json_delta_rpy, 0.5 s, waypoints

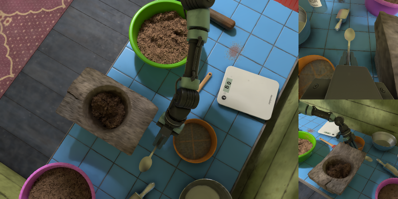R 574 120 67, 56 -27 -78, -44 -90 0, 11. Camera 606 97 971, -21 -3 -98, -11 99 -1

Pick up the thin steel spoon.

{"arm": {"position": {"x": -68.5, "y": -28.7, "z": 144.1}, "rotation": {"roll": 7.4, "pitch": 15.5, "yaw": 11.4}, "grip": 0.00}}
